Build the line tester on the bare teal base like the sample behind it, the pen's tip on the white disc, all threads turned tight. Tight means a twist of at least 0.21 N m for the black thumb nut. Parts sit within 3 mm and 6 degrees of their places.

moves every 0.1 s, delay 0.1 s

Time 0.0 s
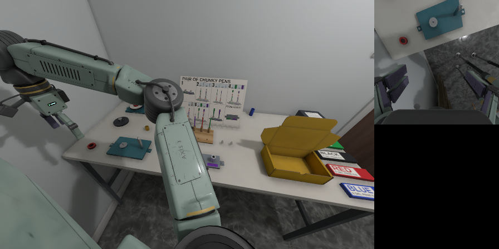C540 R399574331500600500587500451120e485542323

hold
R502501502500499500500
R505504506500497500500
R509508512500493500500
R514513519500488500495
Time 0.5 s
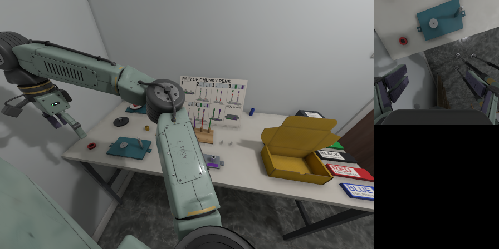C540 R401575332500600500589500454120e485543324

R520517526500480500500
R525520531500473500481e524514511
R527523534500467500500
R527522534500465500462
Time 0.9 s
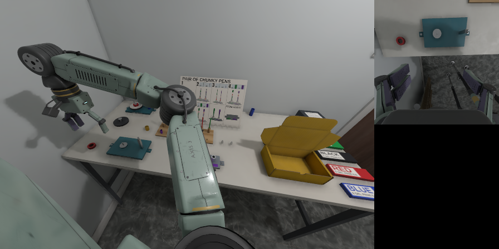C540 R410583343500600500599500484109e493548328

R526522533500463500500
R525521531500463500460e521513506
R525522531501462499460e520509504
R526521531501462499466e518511504
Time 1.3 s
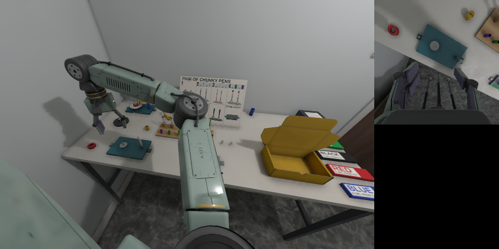C540 R420592357500600500593501536075e502556331

R526521531500462500500e519514504
R527521533500463500500e518513503
R528522534501464500500
R528523535501466500500
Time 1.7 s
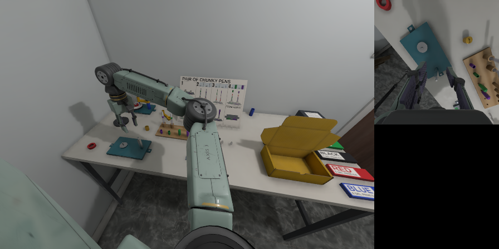C540 R432601370500600500561500579045e510561333

R526521533500472500500
R523518530500478500500
R517513522501486500500
R511508514501494500500e504501500
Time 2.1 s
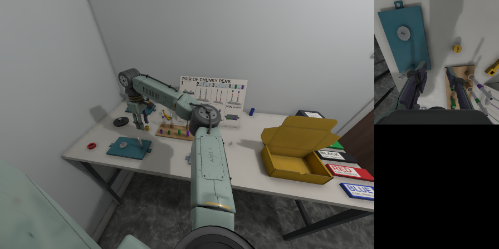C540 R442609383500600499528501596045e515567334

R507505507
R503502503
hold
hold
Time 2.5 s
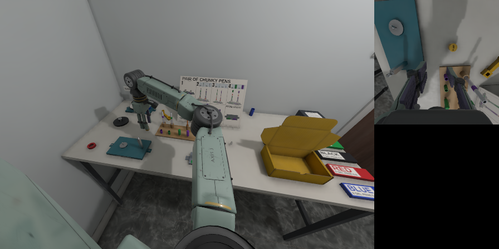C540 R445611386500600500525500597045e516567334

hold
B503501502
B511504507
B523508515
B534512522
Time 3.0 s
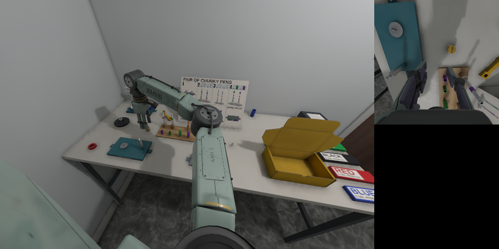C540 R445610386500600500525500597045e517568333

B543515528
B551519533
B558521537
B562523540
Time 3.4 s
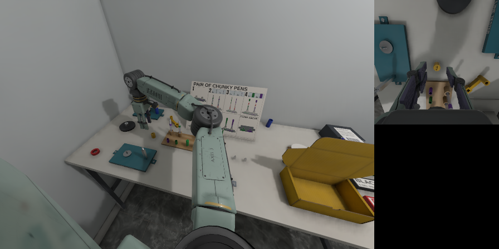C540 R444610386500600500525500597045e518568330

B563524541
B562524541
B561523540
B556521537
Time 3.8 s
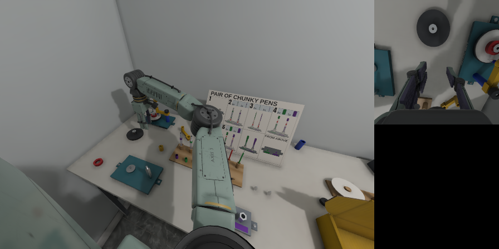C540 R445611386500600500525500597045e518567330

B549518532
B541515527
B532511521
B521507513
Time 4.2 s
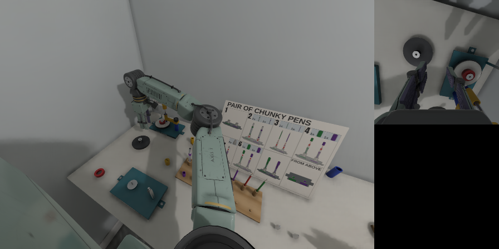C540 R445611386500600500525500597045e517567331

B509503506
hold
hold
hold
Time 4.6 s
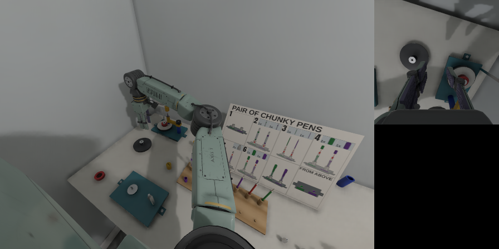C540 R445611386500600500525500597045e516567334

hold
hold
hold
R499500496500498500500
R497501492500496500500
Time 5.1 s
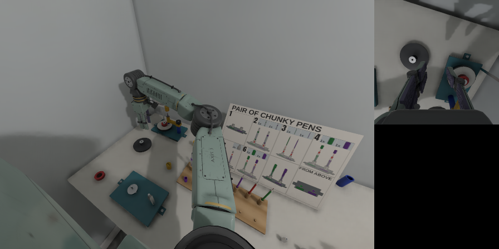C540 R445611386500600500525500597045e516567334

R494502485500491500500
R492503479500485500500
R490504474500479500500
R489506471500476500500
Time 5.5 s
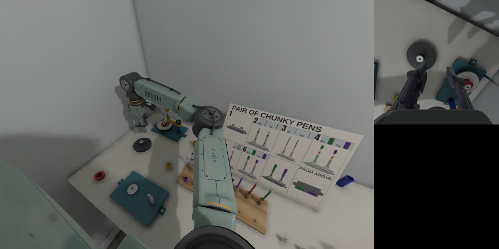C540 R442612379500600500509500600045e518569334

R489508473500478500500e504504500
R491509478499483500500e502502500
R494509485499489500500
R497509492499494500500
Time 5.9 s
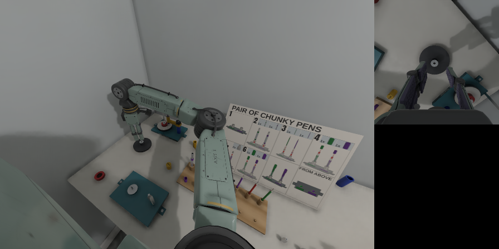C540 R438615369500600500480500598045e520570334

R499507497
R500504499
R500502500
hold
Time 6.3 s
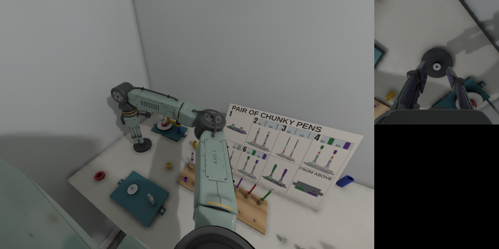C540 R437618367500600500477500597045e520572334

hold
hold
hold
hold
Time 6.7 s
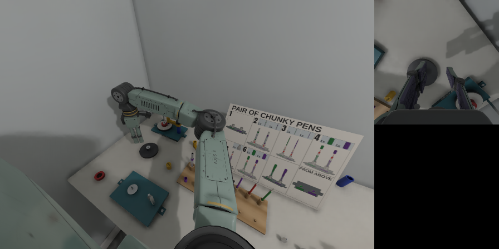C540 R437618367500600500477500597045e520572334

R506497501501499499500
R512494502501498499500
R514491502500497500500
R513492501500497500500
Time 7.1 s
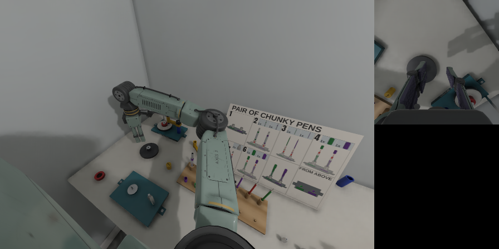C540 R440616368500600501475499597045e521572334

R507500500500498500500
R502508500
R500509500
R500505500
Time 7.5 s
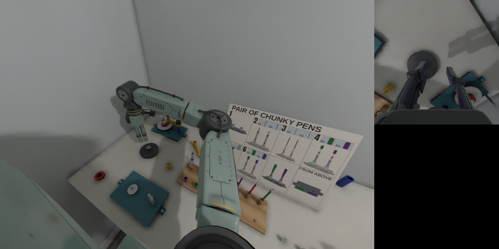C540 R443617368500600500473500596045e525572333

R500502500
hold
hold
hold
R504496496499499500500
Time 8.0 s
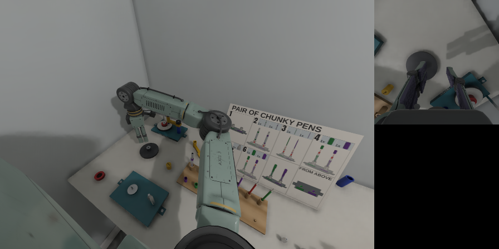C540 R443617368500600500473500596045e525573333

R508492490499498500500
R514491481500495500500e517494496
R517494476500493500500e524489493
R514502480500494500500e521487493
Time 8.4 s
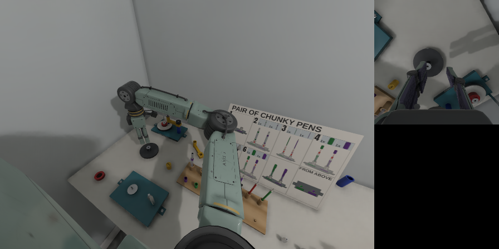C540 R447615362500600500468500595045e529572332

R508508489e512494496
R503509495499499500500e506498498
R501505499e501502500
Re500501500
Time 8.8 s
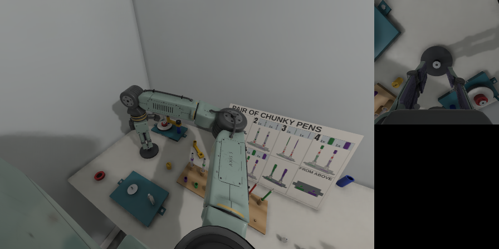C540 R450617358500600500464500593045e535569330

R500501500
hold
hold
hold
R500503500
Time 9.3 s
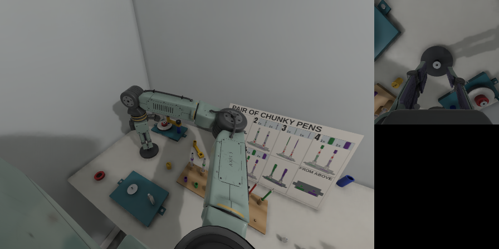C540 R450617358500600499464500593045e535569330

R499508500
R499514500
R499518500
R500519500
